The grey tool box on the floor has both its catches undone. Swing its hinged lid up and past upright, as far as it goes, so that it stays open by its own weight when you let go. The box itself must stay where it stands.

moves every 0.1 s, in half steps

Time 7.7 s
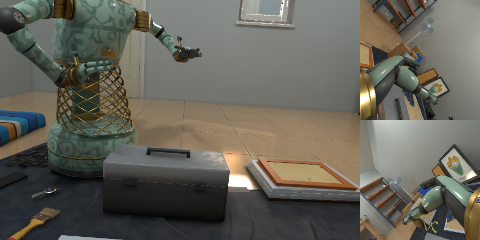C514 R449508444598483513511486402081t513490603i518589604m503590605e380483435 L508489524466483408408488537080t513510603i518411604m503411605e469465605

R497502500 L497500500
R497506500 L497504500
R498516499e508514499 L497514500e514518496
R498530499e508530499 L497528500e511534496
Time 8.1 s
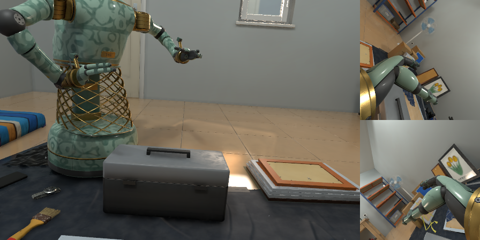C514 R449510444598483513511486402081t513490603i518589604m503590605e380484435 L508491524466483408408488537080t513510603i518411604m503411605e469466605

R498544499e508542499 L498542499e511544496
R498554499e512548502 L498552499e515550494
R499552502e510548503 L497550500e515548494
R499544502e509542502 L496542499e514542496
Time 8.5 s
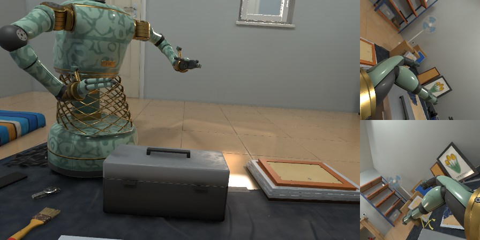C514 R449520445598483513511486402081t513490603i518589604m503590605e381494435 L508501524466483408408488537080t513510603i518411604m503411605e469476605

R498540499e508538499 L496538499e511542496
R498542499e507538498 L497538500e511542496
R497544500e506542499 L497542500e511544496
R499544502e506542499 L497542500e511546496
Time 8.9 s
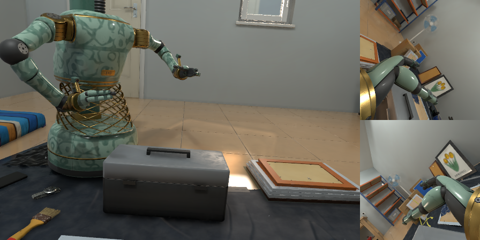C514 R448530445598483513511486402081t513490603i518589604m503590605e381503435 L508511524466483408408488537080t513510603i518411604m503411605e469485605

R500542500e506542499 L497542500e511546496
R498544499e506542499 L498542499e511546496
R498540499e504538498 L498538499e510542498
R498528499e501530496 L497526500e506536499
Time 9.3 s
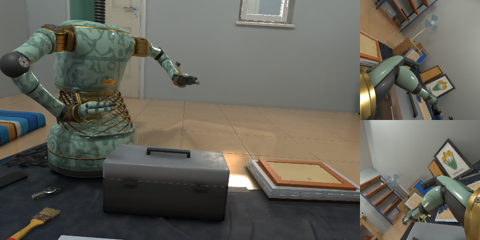C514 R449538444598483513511486402081t513490603i518589604m503590605e381512435 L508519524466483408408488537080t513510603i518411604m503411605e469494605

R498514499
L497502500
R499502502
hold
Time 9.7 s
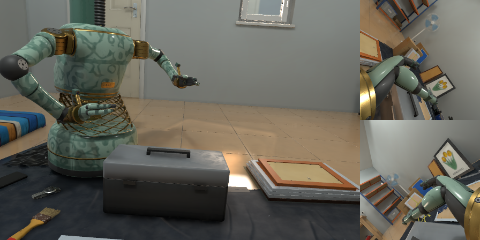C514 R449539445598483513511486402081t513490603i518589604m503590605e380514435 L508520524466483408408488537080t513510603i518411604m503411605e469496605

hold
Lt500496501i501494497m500493499
Lt500485501i502489495m500482494
Lt499476502i502492496m500480492
Lt500474501i502492496m500482492
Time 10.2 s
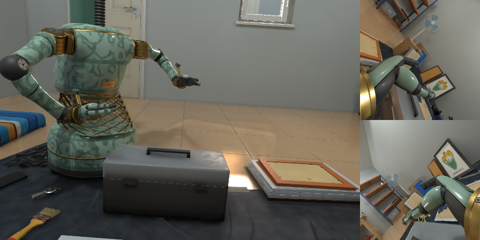C514 R449539445598483513511486402081t513490603i518589604m503590605e380514435 L508520524466483408408488537080t513497605i519403601m503395601e469497605

Lt500481499i502491494m500488494
Li501489493m500492496
Li501489492m500493496
R498502499 Li501489491m500494497
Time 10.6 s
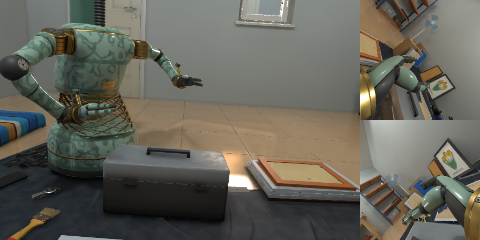C514 R449539445598483513511486402081t513490603i518589604m503590605e380514435 L508520524466483408408488537078t513479605i521393595m503383595e469497605

Li501491492m500495497
Li501491490
hold
hold
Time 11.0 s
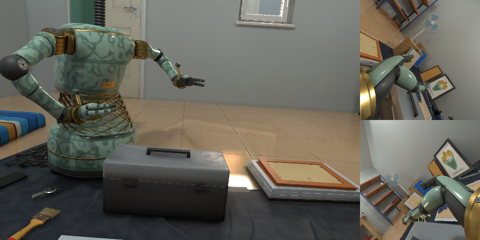C514 R449539444598483513511486402081t513490603i518589604m503590605e380514435 L508520524466483408408488537080t512478604i522382585m503377591e469497605

Li501496495
hold
hold
L496500499
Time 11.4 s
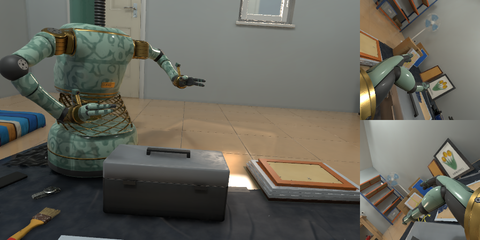C514 R449539444598483513511486402081t513490603i518589604m503590605e380514435 L508520524466483408408488537080t513478604i523380582m503377591e469497605

Li500499498
L497500500
Lt501500500
Li500498497
Le517496495
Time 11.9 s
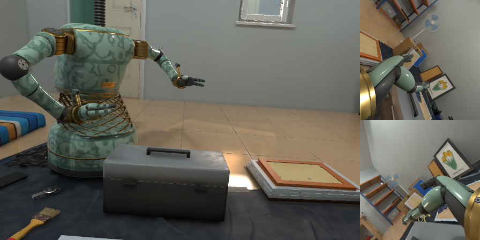C514 R449539444598483513511486402081t513490603i518589604m503590605e380514435 L508520524466483408408488537080t513478604i523381583m503377591e469497605

Le526484493
Le533476491
Le537474489
Re508498499 Le538474484
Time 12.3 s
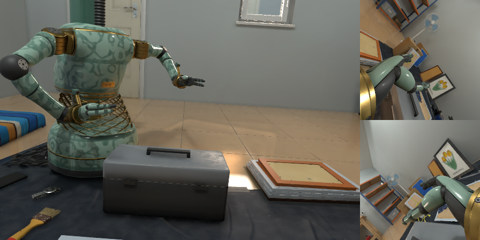C514 R449539444598483513511486402081t513490603i518589604m503590605e380514435 L508520524466483408408488537080t514478604i522381583m503377591e473491604

Le537476483
Le535480482
Le532482482
Le535482479
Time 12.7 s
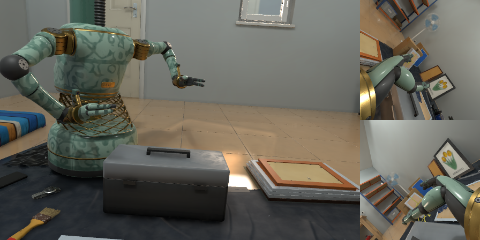C514 R449539445598483513511486402081t513490603i518589604m503590605e381514434 L508520524466483408408488537080t514478604i522380583m503377591e479486601

Le531486481
Le528490481
L498502499500500497500e529494480
R498500499499498507500 L499524479504502485500e539520477
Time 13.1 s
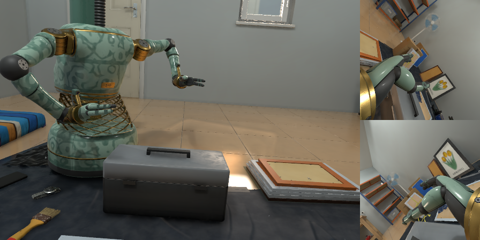C514 R449539445598483513511486402081t513490603i518589604m503590605e380514434 L508520524465483408408488537080t514478604i522380583m503377591e483482598

R497498497500496516500 L498550458510502472500e549548470
R497498497501496518500 L499560448512504466500
R496498499501494518500 L497560449513504464500
R496498499501494518500 L496556453513504464500
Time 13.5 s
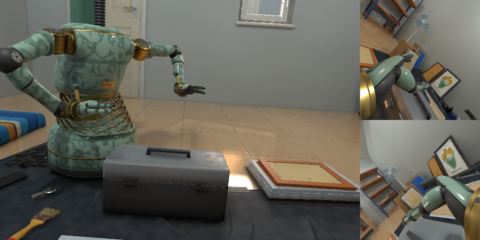C514 R448539444599496517516489402081t513490603i518589604m503590605e377508433 L508532514461499408408507539080t514478604i522380583m503377591e493492591

R497500497501494518500 L495554455513502464500
R497500497501494518500 L494552459513502464500
R497500497499496520500 L493550461513504464500
R497500497499496520500 L493548464513504464500
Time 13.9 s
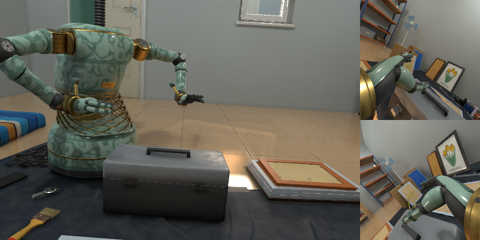C514 R448539444597511520521492403081t513490603i518589604m503590605e372502432 L507544505461517410414527543080t514478604i522380582m503377591e498501584

R497500497501494518500 L492546465513504464500
R498500496501494518500 L492542468513502464500
R498502496499496520500 L491540470512502466500
R497502497499496520500 L490540471512504466500
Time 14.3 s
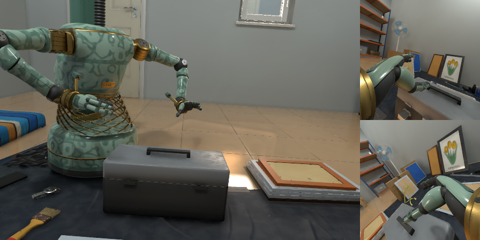C514 R448539443594525524526495404081t513490603i518589604m503590605e368496432 L505555498465535413425545548080t514478604i523380582m503377591e501507577

R498502499501494518500 L490538474513504464500
R498502496501494518500 L490536477513504464500e498526483
R497502497499494517500e499478502 L489534478513502464500
R497504497501496518500 L488532480513502464500
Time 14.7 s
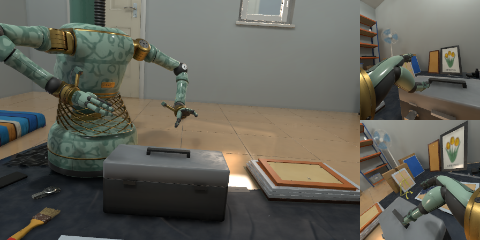C514 R448539443589536528530499405081t513490603i518589604m503590605e365491433 L504562493473549417438557554080t514478604i523380582m503377591e501513573

R498504496499496520500 L488530483512504466500
R498504496499496517500 L490526487509504469500
R497504497500496513500 L492520488507502475500
R497504497501496511500 L489518488508502478500e487526500
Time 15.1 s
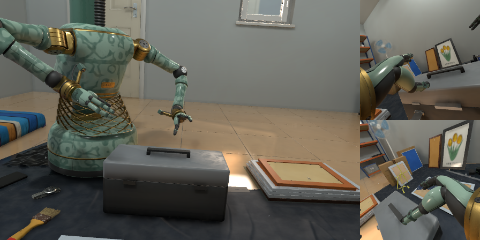C514 R447540443582549531533504406081t513490603i518589604m503590605e365486434 L502569489486561422456566561080t514478604i523380582m503377591e500516570

R497502497500498510500 L489516488508504481500e468540521
R497502497500498510500 L491514492508502481500e457546527
R497504497500496510500 L495514496506500479500e458542520
R497504497498496512500 L495514496506502477500e463538511
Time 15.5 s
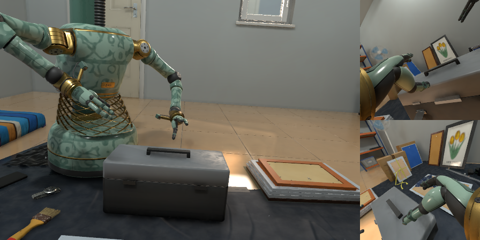C514 R447541443577554533535506406081t513490603i518589604m503590605e366483434 L501573488492567426465568565080t514478604i523379582m503377591e493524575

R498506496499498514500 L495518493508502473500i500499499e461538504
R500506497501496518500 L492522491509502469500e459540500
R498506499501494518500 L491522492512502466500e460538496
R497508497501496518500 L491522492512504466500i500501500e464532494
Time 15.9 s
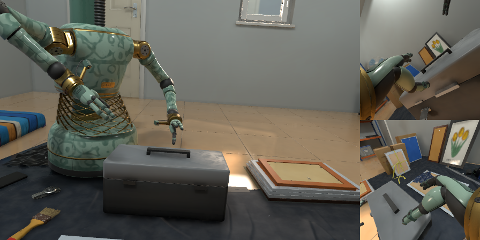C514 R447542442568564535537511408081t513490603i518589604m503590605e370476434 L500578486508572432484569571080t514478604i523379581m503377591e483533577

R497510497500496516500 L492522494510504465500i500501500e468528489
R497508497500496513500 L494526495512504466500e477522487
R497508497500498510500 L495528496509504476500e488518483
R497510497499498507500 L495528496504502488500e492514481
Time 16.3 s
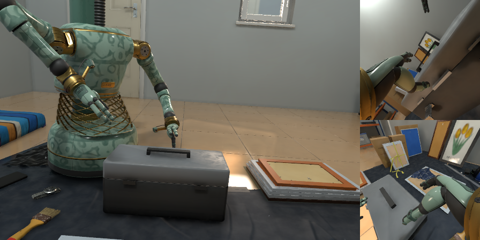C514 R447544442560571537538515409081t513490603i518589604m503590605e375471435 L500584485523574437501565576080t514478604i523380581m503377591e477538575

R498508499 L497518497502502494500e497508485
L497506500e502502491
Le505500497
hold
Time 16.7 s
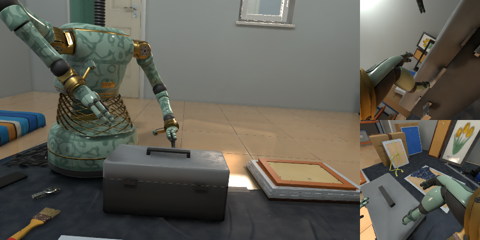C514 R447545442559572537538516409081t513490603i518589604m503590605e376471435 L500586485524574437504564577080t514478604i523380581m503377591e476539573

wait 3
R496504499
hold
hold
R496502499
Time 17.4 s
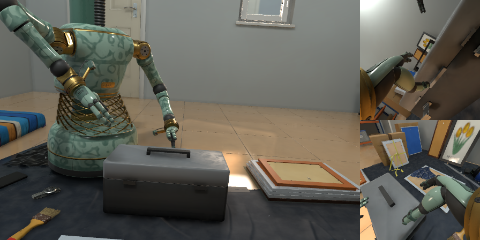C514 R446545442559572537538516409081t513490603i518589604m503590605e376471435 L500586485524574437504564577080t514478604i523380581m503377591e476539573

hold
hold
L495514491493498499500
L491528482487498500500
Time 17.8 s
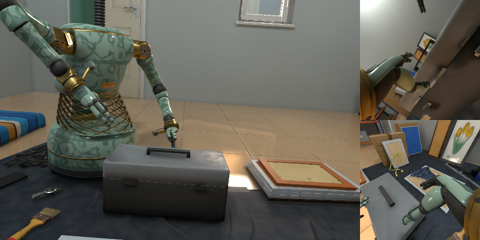C514 R446545442559572537538516409081t513490603i518589604m503590605e376471435 L499588484525573436503566575080t514478604i523380581m503377591e475540572

L491534482486498499500
L493532487486498499500
L496524486490498500500
L497514482496500499500
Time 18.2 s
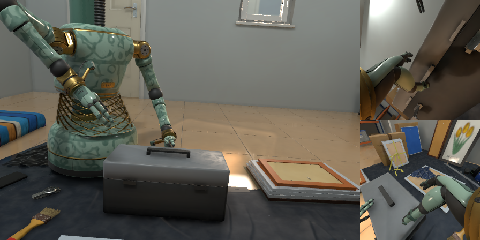C514 R446545442559572537538516409081t513490603i518589604m503590605e376471435 L498594481526566429502573569080t514478604i523380581m503377591e472545563

L498504480
L498500483500500500500
L498496490
L498492496
